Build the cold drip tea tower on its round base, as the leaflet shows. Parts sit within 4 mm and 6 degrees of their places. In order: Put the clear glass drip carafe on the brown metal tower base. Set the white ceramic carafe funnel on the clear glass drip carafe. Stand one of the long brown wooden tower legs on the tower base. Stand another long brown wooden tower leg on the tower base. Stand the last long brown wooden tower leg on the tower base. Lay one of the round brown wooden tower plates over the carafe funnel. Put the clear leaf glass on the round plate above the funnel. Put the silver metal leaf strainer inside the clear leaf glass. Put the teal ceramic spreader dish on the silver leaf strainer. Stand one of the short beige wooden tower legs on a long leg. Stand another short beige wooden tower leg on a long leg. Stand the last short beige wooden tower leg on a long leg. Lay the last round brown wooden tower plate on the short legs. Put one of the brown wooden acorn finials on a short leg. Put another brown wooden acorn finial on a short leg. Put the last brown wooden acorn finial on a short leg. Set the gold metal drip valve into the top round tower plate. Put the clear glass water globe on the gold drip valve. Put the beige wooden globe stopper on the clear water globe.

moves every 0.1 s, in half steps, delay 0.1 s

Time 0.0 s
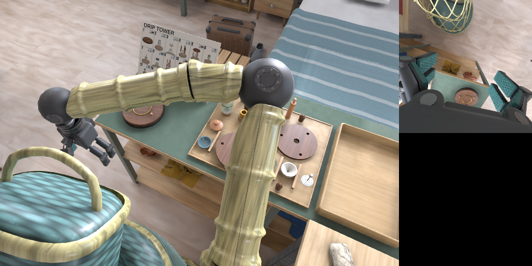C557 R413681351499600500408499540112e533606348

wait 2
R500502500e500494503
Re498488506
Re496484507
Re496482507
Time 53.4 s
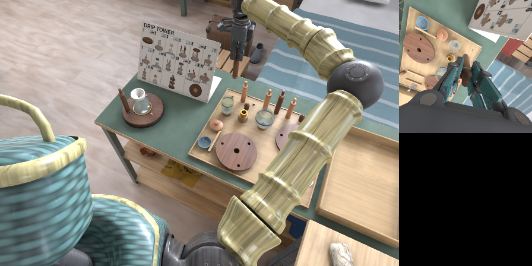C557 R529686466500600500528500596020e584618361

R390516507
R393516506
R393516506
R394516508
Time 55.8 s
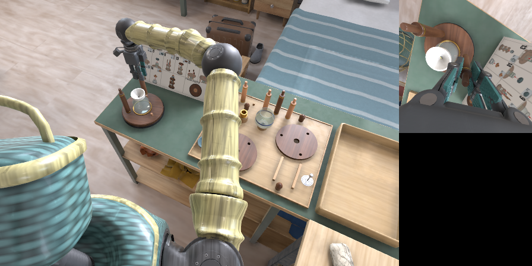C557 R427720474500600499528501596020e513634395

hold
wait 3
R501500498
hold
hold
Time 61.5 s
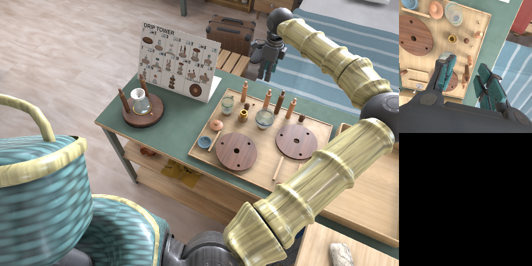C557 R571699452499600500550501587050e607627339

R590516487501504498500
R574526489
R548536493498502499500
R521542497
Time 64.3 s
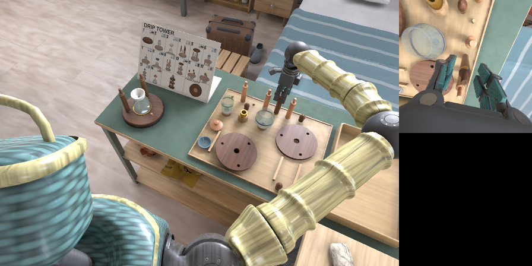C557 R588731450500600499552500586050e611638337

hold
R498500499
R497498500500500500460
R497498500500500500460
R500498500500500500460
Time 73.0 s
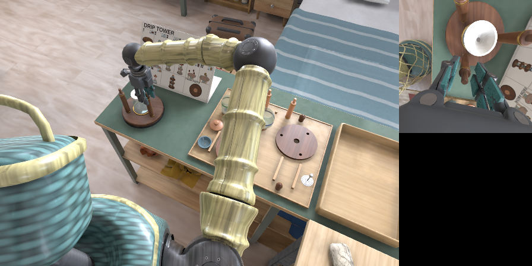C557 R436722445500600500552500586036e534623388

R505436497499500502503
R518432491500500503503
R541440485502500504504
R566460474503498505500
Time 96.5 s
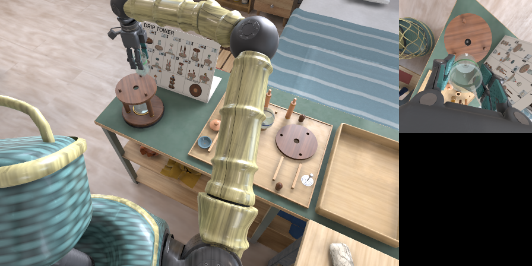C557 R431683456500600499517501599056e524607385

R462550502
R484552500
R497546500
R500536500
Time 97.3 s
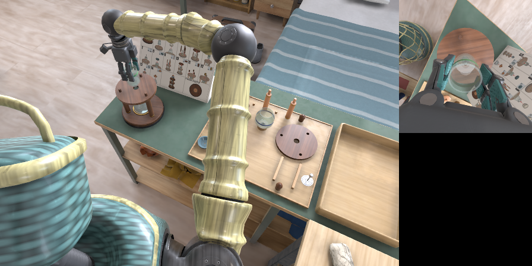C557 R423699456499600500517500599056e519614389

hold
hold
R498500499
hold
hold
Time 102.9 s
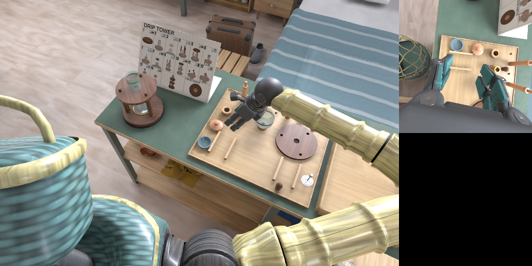C557 R536708398466591526561500579061e631645290

R595514452505512507496
R594514451505512507500
R592514452505512507500
R594514454508512506500e487586379
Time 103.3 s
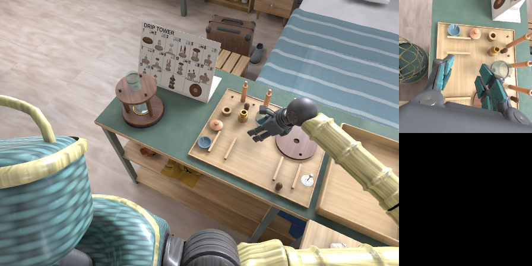C557 R557712387463587533568501574057e633667261

R594514454508512506500e479576385
R595514452506512505497
R595514452506510505500
R594514454508512506500
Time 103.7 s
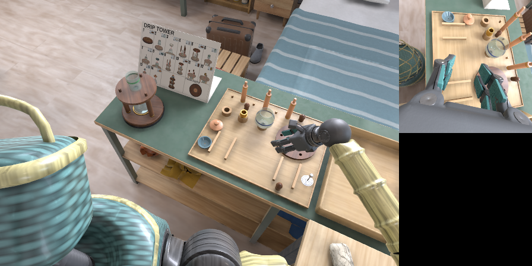C557 R576715378462583541573500568054e629680242

R594514454508512506500
R594516454506512505500
R586522457506510505500
R571536466505508504500
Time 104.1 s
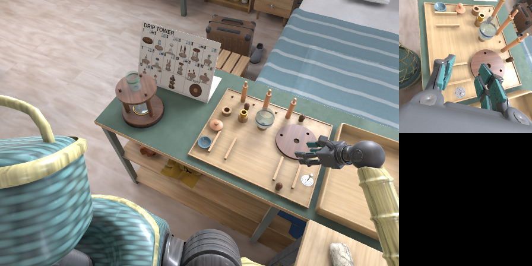C557 R599719366462578549579500561054e618696220

R551552477504506501500
R526556488503504500500
R508550496
R500540500
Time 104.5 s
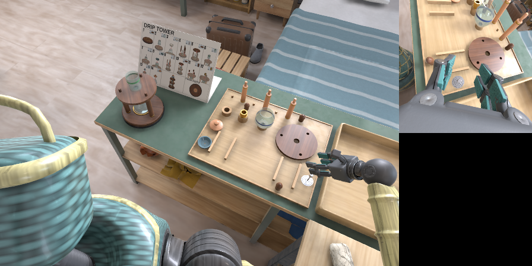C557 R606731363462576552581500558054e614701214

R499528502
R497516500
R498508499
hold
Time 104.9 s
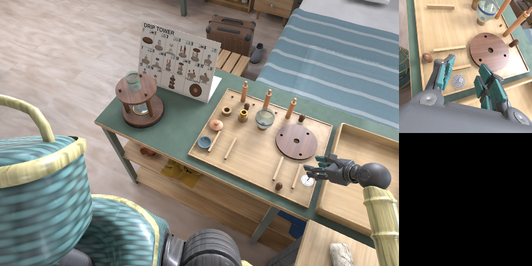C557 R606736363463577552581500558054e614701214

hold
R499498502
hold
hold
hold
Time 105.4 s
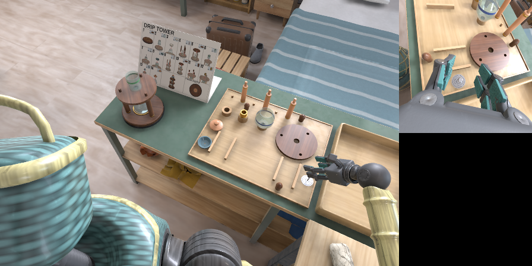C557 R606736363463577552581500558054e614701214

R499498502
hold
R499498502
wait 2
R498504499
R498510499
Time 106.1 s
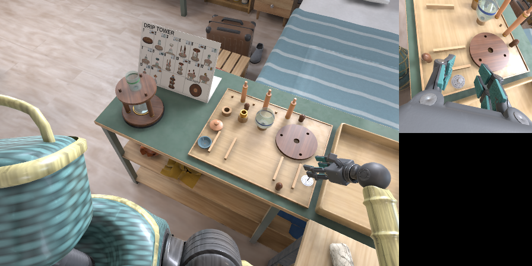C557 R606736363463577552581500558054e614701214

R498518499
R498526499
R500530497
R498528499
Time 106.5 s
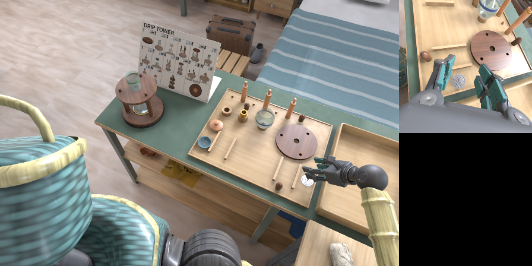C557 R606740363463577552581500558054e613702213

R498518499
R498508499
hold
hold
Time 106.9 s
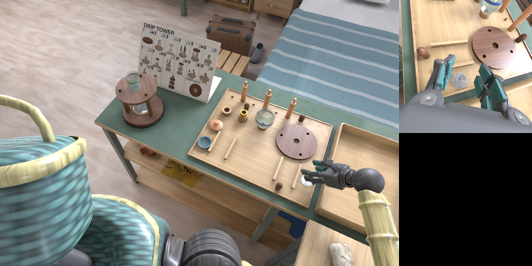C557 R606744362463577552581500558054e613702213

R499500502500500500460
R499500502500500500460
R498500499500500500460
R498498499500500500460
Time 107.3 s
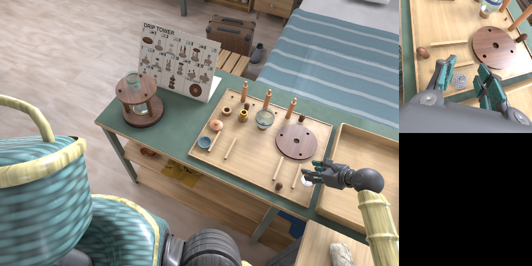C557 R606744363463577552581500558028e613702213

hold
hold
hold
hold
R498496499
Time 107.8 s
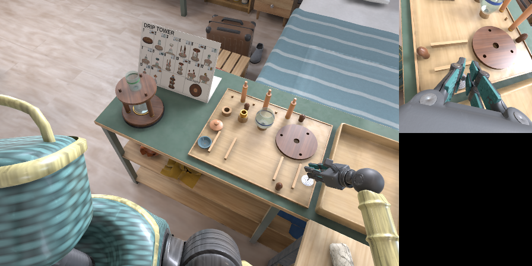C557 R606744362463577552581500558013e613702213

R498488499
R497472500
R495454503
R485436508
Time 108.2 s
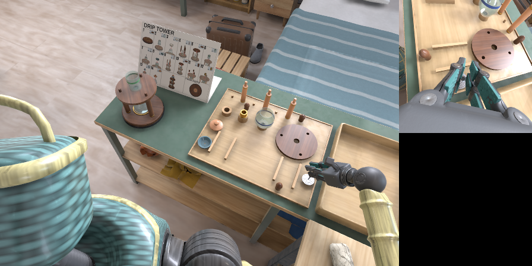C557 R606738363463577552581500558013e613701213

R469424515
R446430527
R427440538
R416452544e527482549
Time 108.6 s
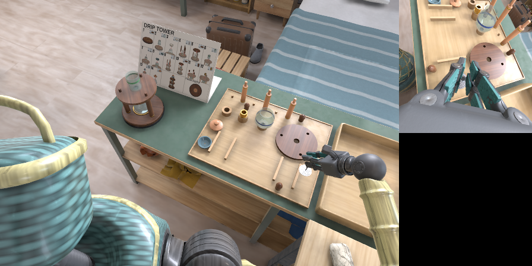C557 R597725367463577552581500558013e616698217

R412458546e529476556
R410460545
R410462545
R409462546
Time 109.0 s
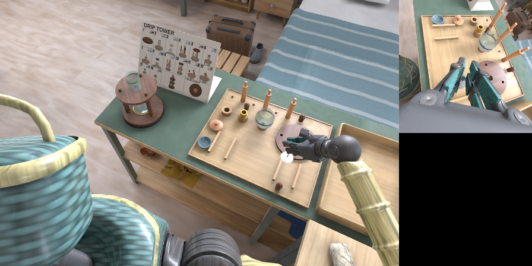C557 R578716377463577552581500558013e623691229

R410462545
R410460545
R412460546
R412460546500500500500
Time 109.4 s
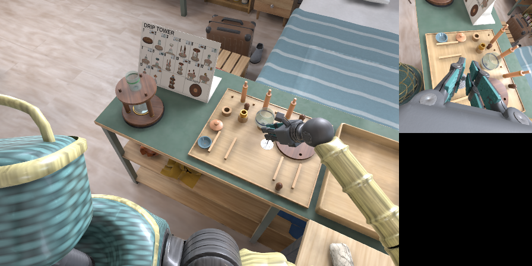C557 R558708387463577552581500558013e630679247

R409462546
R409462546
R410460547
R412460546
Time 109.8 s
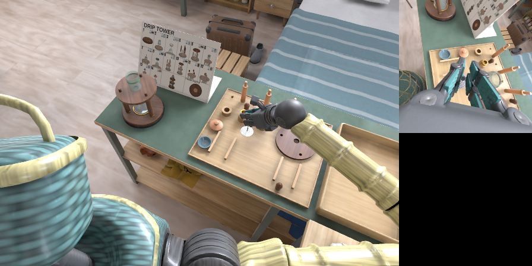C557 R536698399463577552581500558013e633655276

R410460545
R409462546
R410462547
R410460547e458422603
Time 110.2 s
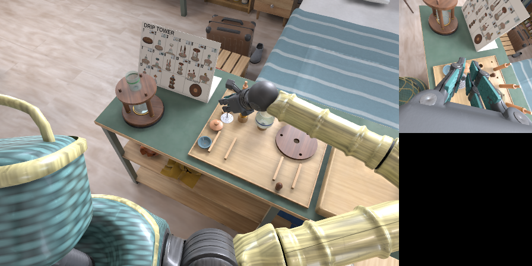C557 R519691408463577552581500558013e629639294

R412460546
R412460546
R410460547
R410460547
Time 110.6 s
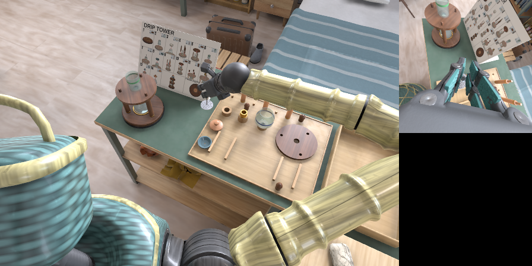C557 R499682418463577552581500558013e618621316

R410462547
R410462547
R410462547e428456573
R410462547e426462569
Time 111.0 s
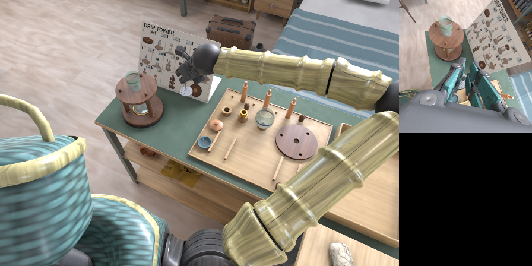C557 R479674428463577552581500558013e603607334

R410464547e423462566
R409466546e420464564
R409470546e419470560
R409472549e415474557
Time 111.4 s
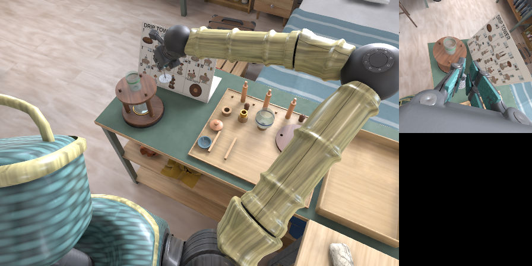C557 R459667439463577552581500558013e585599349

R409476549e414480556
R406482549e411486556
R406490549e411492553
R413504547
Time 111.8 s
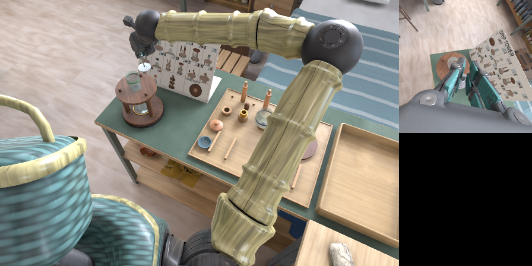C557 R438663449463577552581500558013e566594362

R423518542
R446534530
R469548518
R489552507
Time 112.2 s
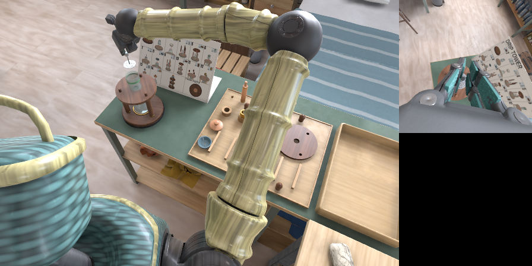C557 R423670458463577552581500558013e548596373

R499546502
R503538500
R501528498
R500516500
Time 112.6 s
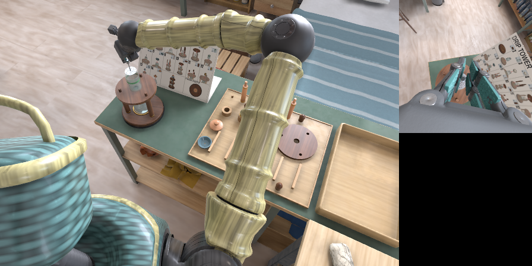C557 R423678458463577552581500559013e547599375

R500508500
hold
hold
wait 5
R500506497
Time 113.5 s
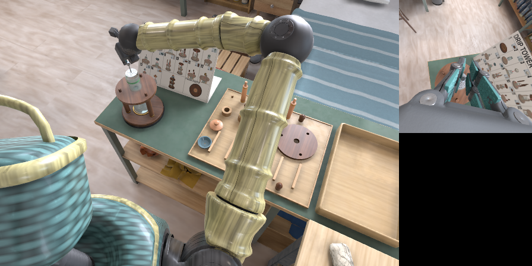C557 R423680458463577552581500558013e547600375

R500512497
R500524500
R500534500
R500540500
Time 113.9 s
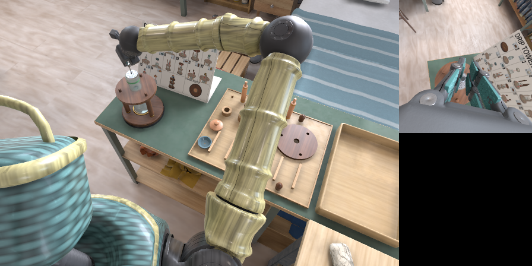C557 R423684458463577552581500558013e546602377

R498540499
R498538499500502500500
R498538499
R498540499
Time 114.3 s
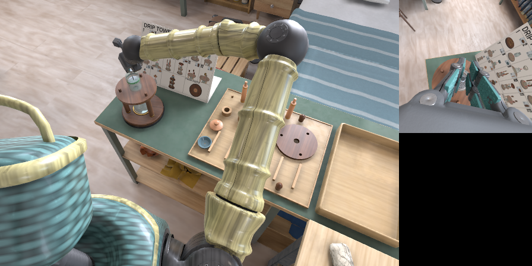C557 R423693458463577552582500558013e545606379

R500536500
R500524500
R501514498
R500506497
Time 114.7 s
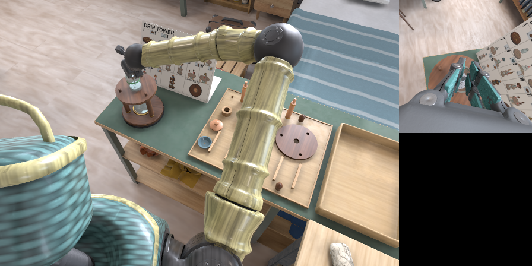C557 R423700458463577552582500558013e545609380

hold
hold
hold
R500500500500500500510
R500500500500500500505
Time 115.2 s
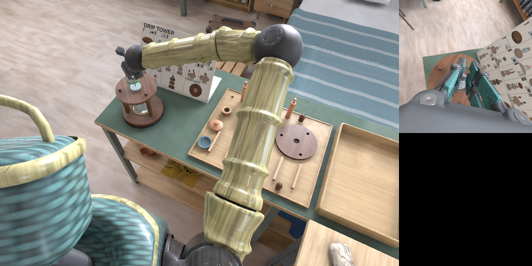C557 R423700457463577552582500558013e545609381

hold
hold
R500498500
R500492500
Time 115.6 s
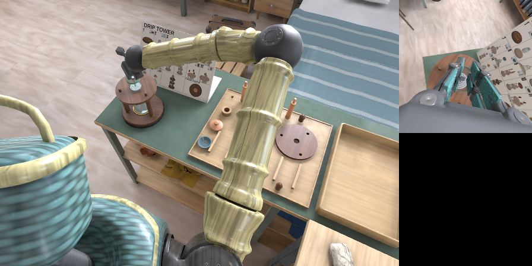C557 R423700457463577552582500558018e545609380

R498482499
R498468499
R509454492498498499503
R527444481495494496500
